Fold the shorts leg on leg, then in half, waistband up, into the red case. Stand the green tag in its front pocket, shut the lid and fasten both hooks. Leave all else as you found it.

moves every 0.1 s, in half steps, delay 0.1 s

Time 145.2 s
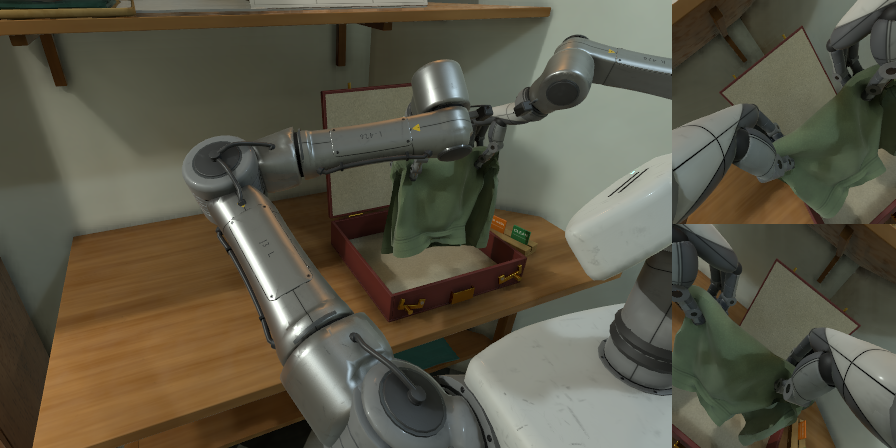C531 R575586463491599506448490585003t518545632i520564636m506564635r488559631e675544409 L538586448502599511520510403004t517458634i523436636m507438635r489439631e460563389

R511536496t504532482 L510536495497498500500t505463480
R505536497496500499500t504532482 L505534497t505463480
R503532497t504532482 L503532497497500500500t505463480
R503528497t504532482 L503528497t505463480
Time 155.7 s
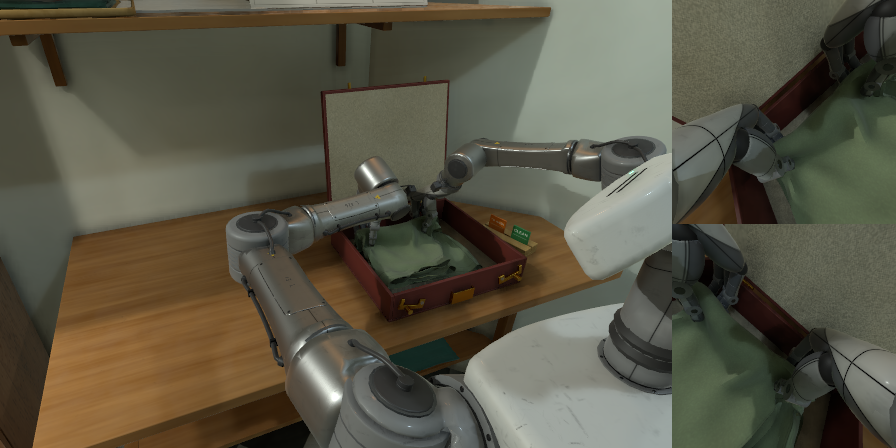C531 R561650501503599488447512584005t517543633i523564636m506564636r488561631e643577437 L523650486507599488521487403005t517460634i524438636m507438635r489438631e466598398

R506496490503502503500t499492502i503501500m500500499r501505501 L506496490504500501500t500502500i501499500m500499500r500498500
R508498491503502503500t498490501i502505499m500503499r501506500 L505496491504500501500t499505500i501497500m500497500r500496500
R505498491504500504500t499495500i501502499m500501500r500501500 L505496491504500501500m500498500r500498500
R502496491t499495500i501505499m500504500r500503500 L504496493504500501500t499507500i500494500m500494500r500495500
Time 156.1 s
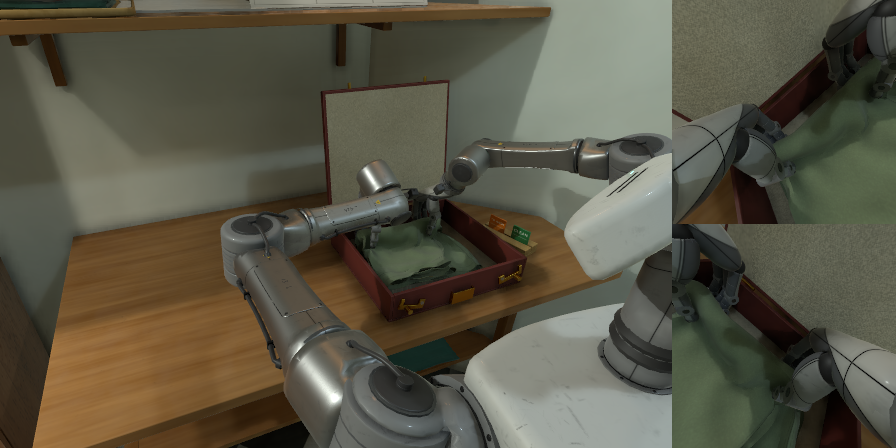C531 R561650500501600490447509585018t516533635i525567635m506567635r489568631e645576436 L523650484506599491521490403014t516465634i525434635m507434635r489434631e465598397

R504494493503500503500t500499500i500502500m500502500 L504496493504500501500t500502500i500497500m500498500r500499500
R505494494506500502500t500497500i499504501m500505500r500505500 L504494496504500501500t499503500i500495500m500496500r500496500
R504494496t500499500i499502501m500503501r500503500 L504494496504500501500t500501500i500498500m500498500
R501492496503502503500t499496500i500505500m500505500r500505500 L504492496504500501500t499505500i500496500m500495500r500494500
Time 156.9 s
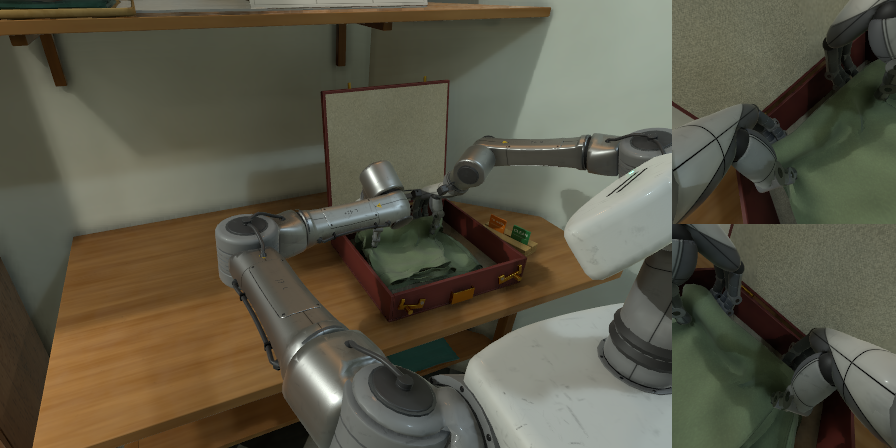C531 R561647499499600496448503586033t515527634i525575636m506576636r489576632e648573435 L524647483505600497521496402031t515473634i525425636m507425636r488425631e463597396

R503472497501502501500t500499500i500501500m500501500r500501500 L504472498503500500500t500502500i500499500m500499500r500499500
R503470497501502501500t499496500i500503500m500504500r500504500 L501468499503500500500t499505500i500496500m500496500r500496500
R503468497501502501500t500499500i500501500m500501500r500501500 L501468499501500501500t500501500i500499500m500499500r500499500
R503466497503502500500t499496500i500504500m500503500r500504500 L503468497503500503500t499504500i500496500m500496500r500496500
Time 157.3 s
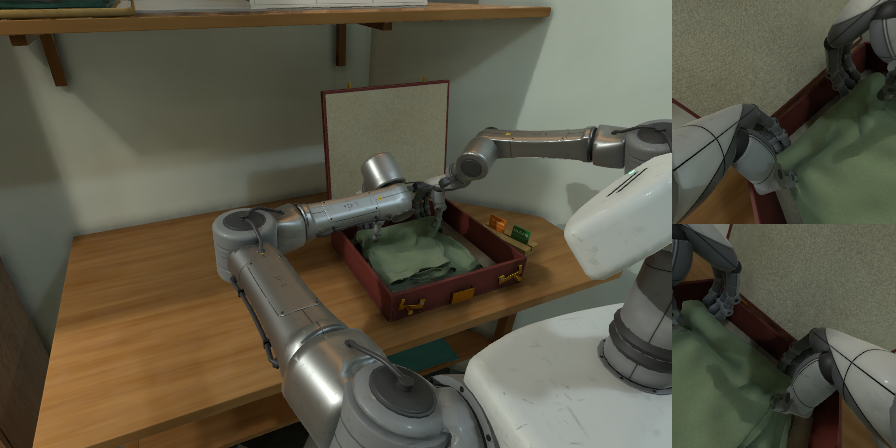C531 R562641499497600497450501587039t514524634i525578636m506579636r489579632e648569434 L524641483504600499521498402039t514477634i525422636m507422636r488421631e463595396

R503468497503504500500t500499500i500501500m500501500r500501500 L503466497t500501500i500499500m500499500r500499500
R503470497501506501500t499496500i500503500m500503500r500504500 L501466499501500501500t499504500i500496500m500496500r500496500
R505470497501508501500t500499500i500501500m500501500r500501500 L501468496501500501500t500501500i499499500m500499500r500499500e500484500
R510472495501510499500t500497500i500503500m500503500r500503500 L498468490503500503500t500503500i499497500m500497500r500497500e497478497
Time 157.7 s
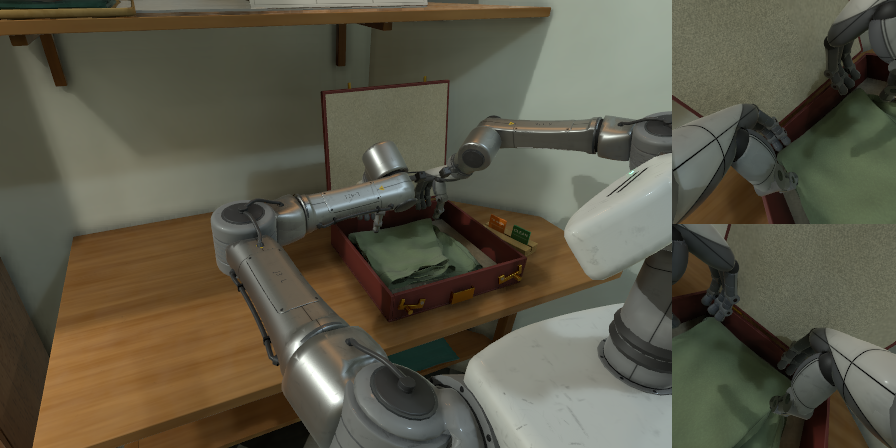C531 R562634499497600499453499588044t514521634i525581636m506581636r489582632e649565432 L524634483503600501521500402045t514480634i525419636m507419636r488418631e463591396

R515472492501510499500t500499500i500501500m500501500r500501500 L496468483t500501500i500499500m500499500r500499500
R522470490501512499500t500497500i500502500m500502500r500502500 L493468478501500501500t500502500i500498500m500498500r500498500
R529468488501512499500t500499500i500501500r500501500 L490466475503502503500
R535468488500512497500t500498500i500501500r500501500 L488464471t500502500r500498500
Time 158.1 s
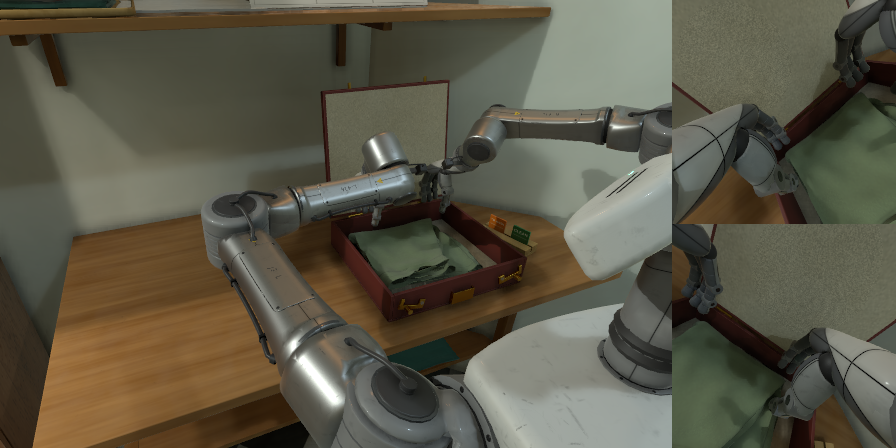C531 R565628497498600500461499592049t513519634i525583636m506583636r489584632e650560430 L522627480502600503521502402048t513481634i525417636m507417636r488416631e460586394

R537470485500512497500i500501500m500501500 L485464465500500503500i500499500m500499500
R542470486501512499500t500498500r500501500 L483464461500500503500t500502500i500499500
R544470483500512500500i500501500m500501500 L482464460500500503500i500498500m500499500r500499500
R546468482499514499500i500501500m500501500r500502500 L480462459502500504500
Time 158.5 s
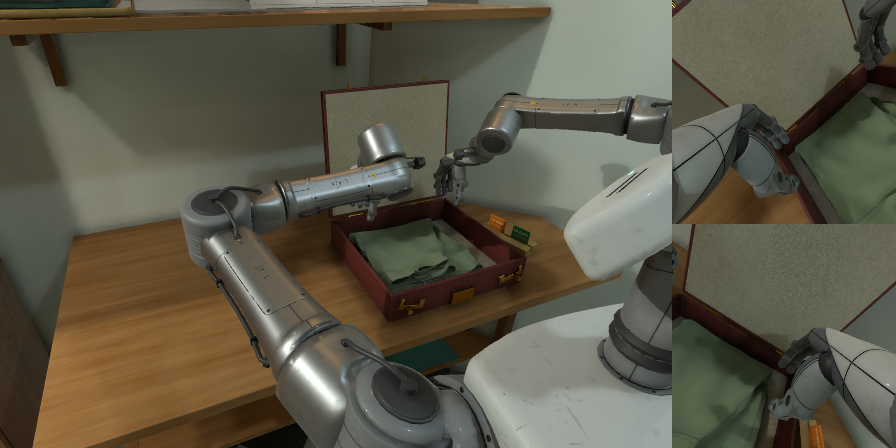C531 R574621495499600501470498595051t513517634i525584636m506585636r489585632e656555426 L518619472500600504520504402051t513483634i525416636m507415636r488415631e454582390

R542472486500512497500 L482466463
R524484491 L492480479
R508496497
hold
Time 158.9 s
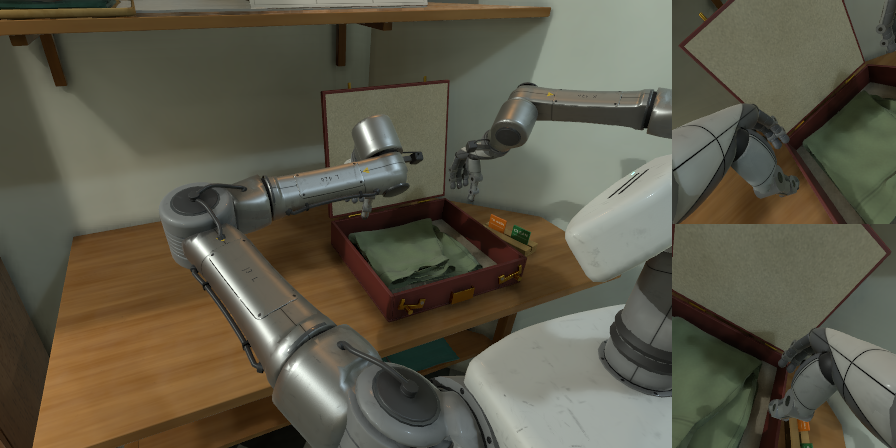C531 R580616492500600501476499597052t513516634i525585636m506585636r489586632e662552422 L515613466499600505520505402053t513484634i525414636m507415636r488414631e450579385

L504500498500500500500
hold
hold
hold
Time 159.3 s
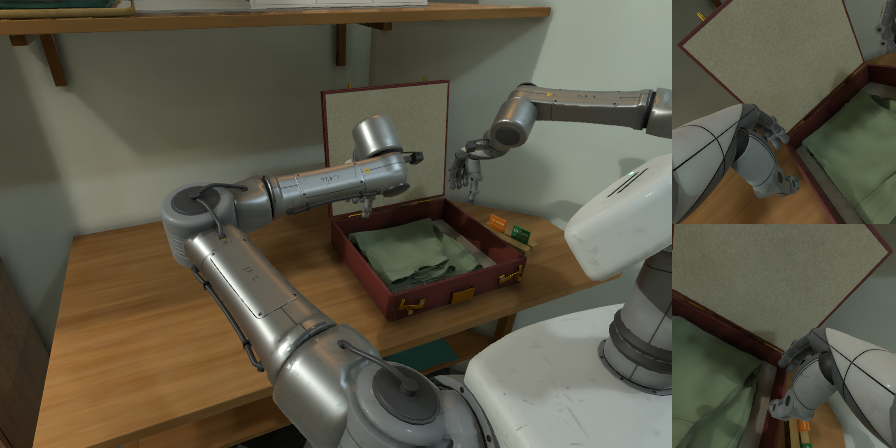C531 R580616492500600501476499597052t513516634i525585636m506585636r489586632e661552422 L515614466499600505520505402053t513484634i525414636m507415636r488414631e450579385

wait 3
Rt500499500i500501500
Rt499496500i500506501m500503500r500497499
Rt498487501i500512502m500511501r499481491
Rt497479500i500520500m500519500r499463472
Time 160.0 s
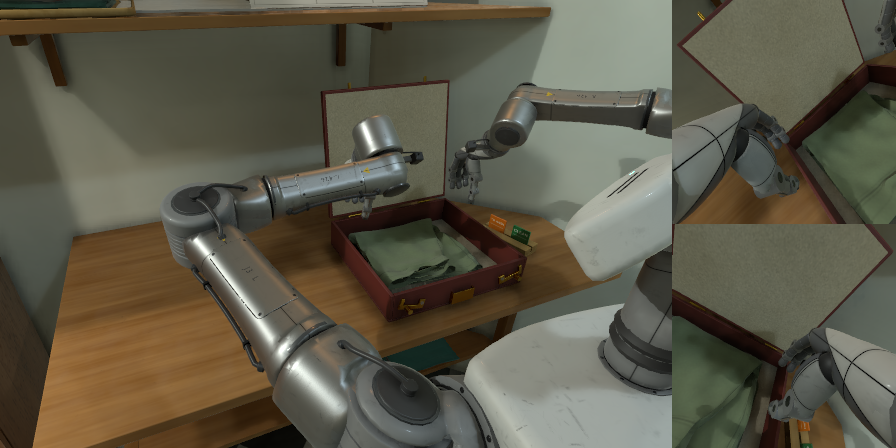C531 R580616492500600501476499597064t512511635i525592637m506590636r488579629e661552422 L515614466499600505520505402053t513484634i525414636m507415636r488414631e450579385

Rt497479498i500519498m500522499r500465453
Rm500516499r499481457
Ri500506499r501496474
Rr502499492
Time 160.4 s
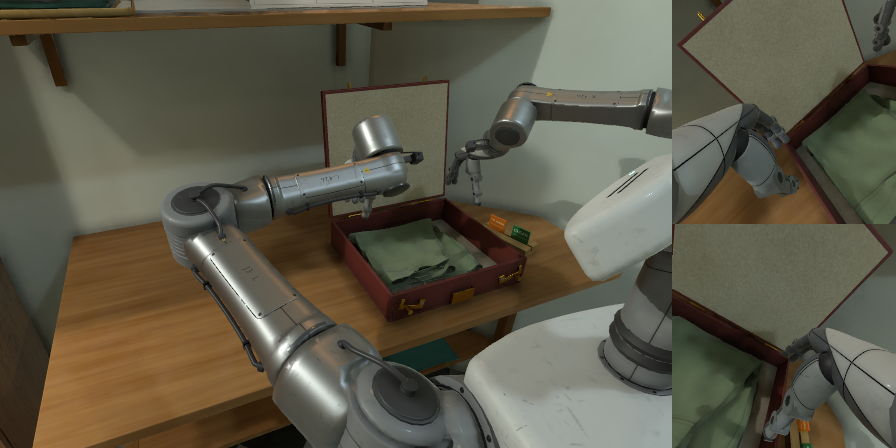C531 R580616492500600501476499597104t509490633i525612635m507612636r488544577e661552422 L515614466499600505520505402053t513484634i525414636m507415636r488414631e450579385

Rr501499495
R504500498500502500500t500501500i500499500m500498500
R511500499500506500500r500500497
R518500500500512500500t501504501m500498500e494494500
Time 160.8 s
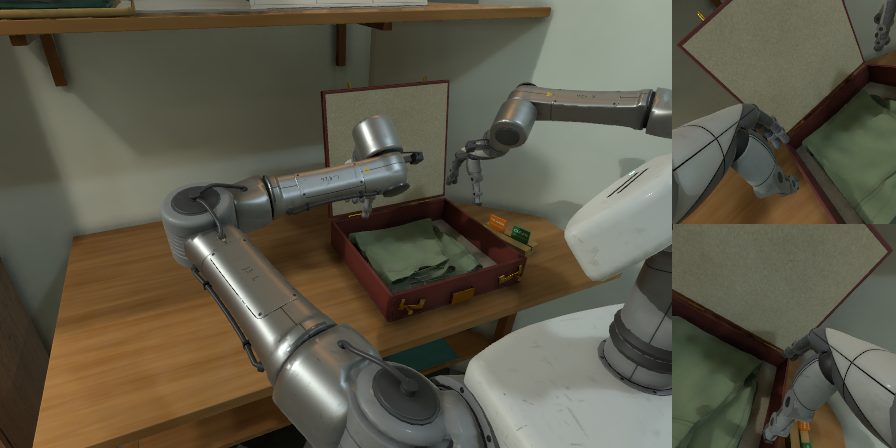C531 R580617492500600501478499597103t509491633i525608636m507612635r489543572e661552422 L515614466499600505520505402053t513484634i525414636m507415636r488414631e450579385

R528500501500518500500
R536500502500522500500t500511502i500501500m500496500r500500499
R541500502500526500500t500502500i501504499m500498500r500501500
R544500502500528500500t500502500i501501499m500496500r500500501
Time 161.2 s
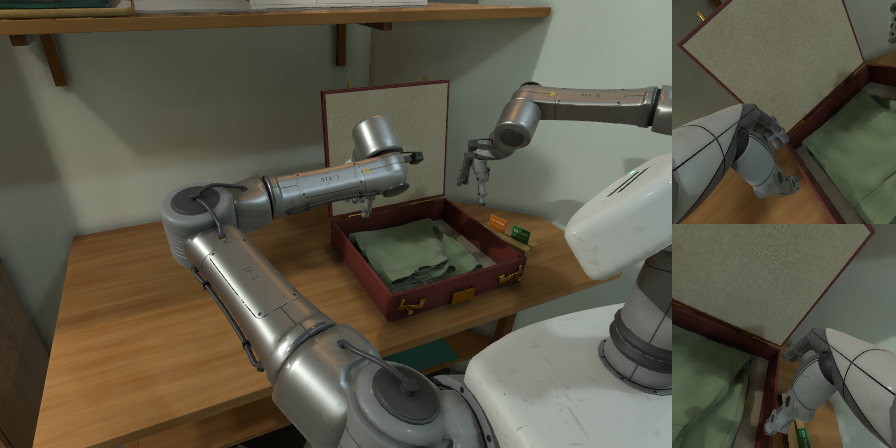C531 R587617493500600501492499600093t510498635i525606637m507609635r489543571e662550421 L515614466499600505520505402053t513484634i525414636m507415636r488414631e450579385

R543502500500528500500t500500499i500496499m500495500r500500501
R543502500499528499500t501504499i500492499m500493500
R543502500499528499500i500492500
R543504500500528500500t501504500i500497500m500495500
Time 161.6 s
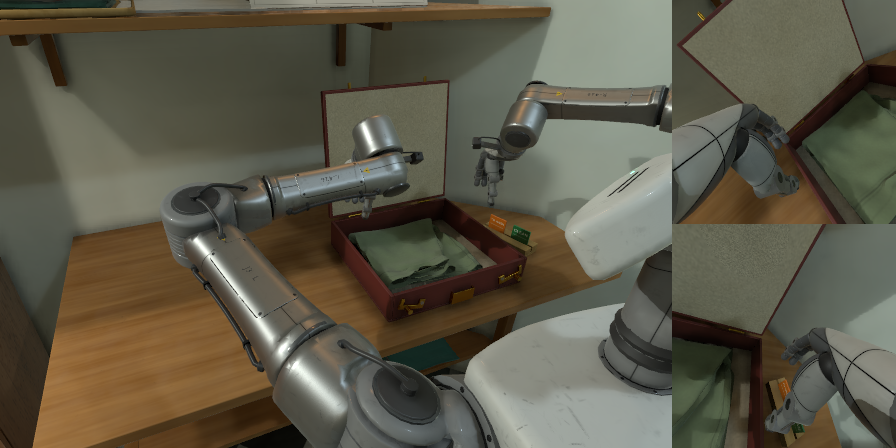C531 R596617494500600500514500599085t510500634i525601635m506602635r489543572e664549419 L515614466499600505520505402053t513484634i525414636m507415636r488414631e450579385

R543504500500528500500t501506500i500496500m500495500
R540504500499528499500t501506501i500494500m500494500
R540506500499528499500t501505500i500496500m500495500e489496504
R541508499500528500500t501505500i500496500m500495500
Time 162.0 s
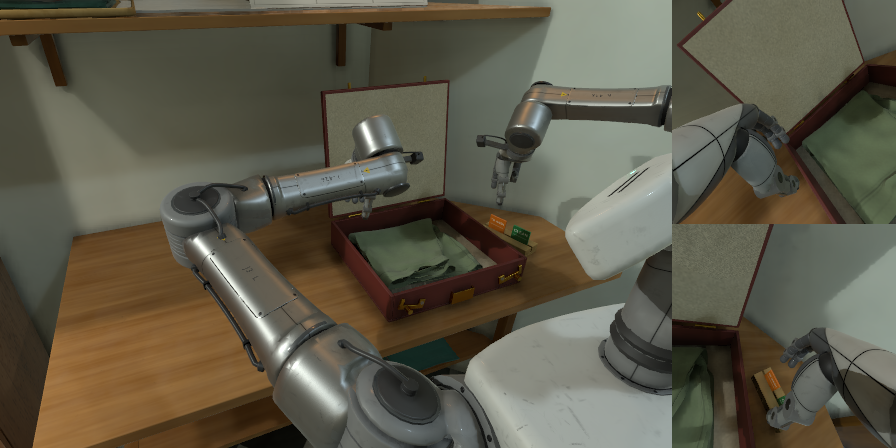C531 R604619494500600500535500594072t511507634i525594636m506596635r489543572e665548418 L515614466499600505520505402053t513484634i525414636m507415636r488414631e450579385

R541512499500528500500i500496500m500495500
R542522497499530499500t501504500i500494500m500495500
R541528496499530499500t501505500m500495500
R539534495500528500500t501505500i500496500m500495500
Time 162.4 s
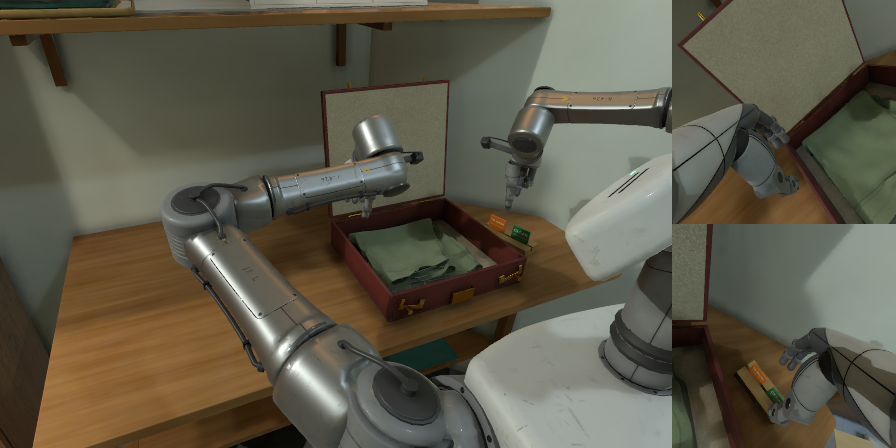C531 R613622494499600500555501584061t512512634i525589636m506589635r489543572e666548418 L515614466499600505520505402053t513484634i525414636m507415636r488414631e450579385

R539538495501528499500t501504500i500495500m500495500
R539542495501526499500t501504500i500495500m500495500
R535542496500524500500t501504501i500495500m500495500
R531536495500522500500i500494500m500495500
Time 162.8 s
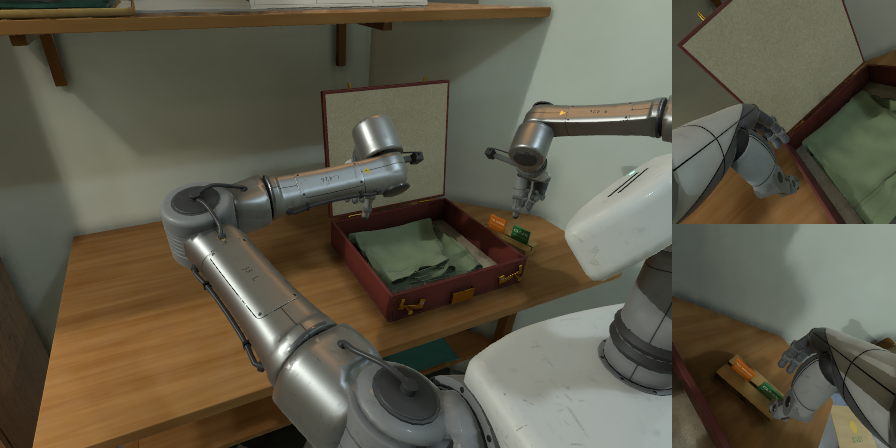C531 R621631493500600500571500570049t513518634i525583636m506583635r489543572e666551419 L515614466499600505520505402053t513484634i525414636m507415636r488414631e450579385

R524528494499518499500t501504500m500496500
R517518496500512500500i500498500m500499500
R510510498t501510498i500495499m500495499r500500498
Rt500501500i500499500m500499500r500500499
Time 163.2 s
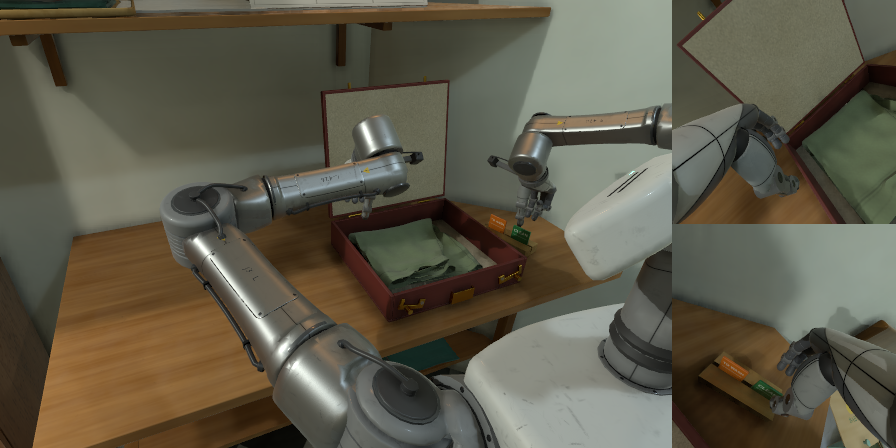C531 R626637493500600500579500562039t514522634i525578636m506578635r489543572e666554421 L515614466499600505520505402053t513484634i525414636m507415636r488414631e450579385

Rt500499500i500501500
Rt500498501r500500501
Ri500501500
R501506499i500499500
R501512499t500501500i500499500
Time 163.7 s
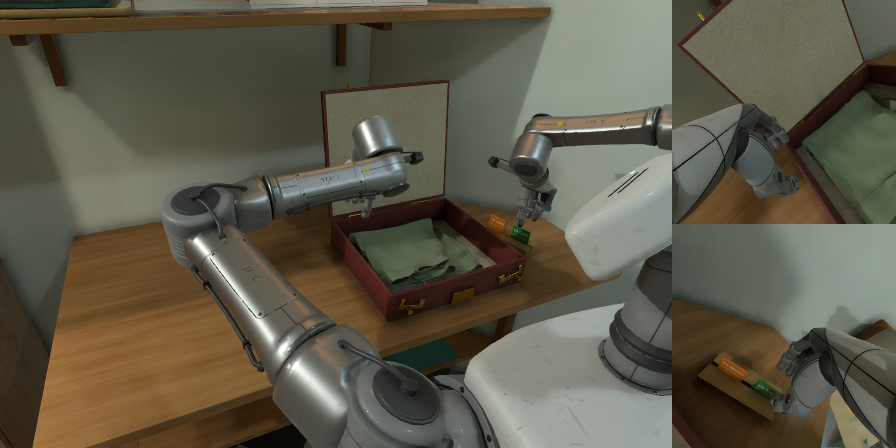C531 R626637493500600500579500562037t514524634i525578635m506577635r489543571e666555421 L515614466499600505520505402053t513484634i525414636m507415636r488414631e450579385

R501520499t500506499i500497499m500497499r500500499
R501524499t500503500i500498500m500498500r500499500
R501524499t500504500i500498500m500498500r500500499
R500524497t500499500i500501500m500501500r500500501
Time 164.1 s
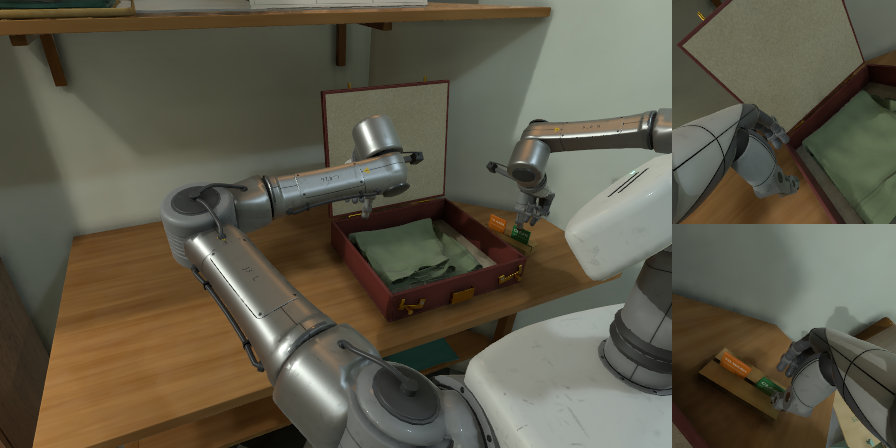C531 R625641493500600500579500562031t515528634i525575635m506575635r489543571e666556422 L515614466499600505520505402053t513484634i525414636m507415636r488414631e450579385

R500518497i500499500m500499500
R501512499500500500500t500499500
R501506499
hold
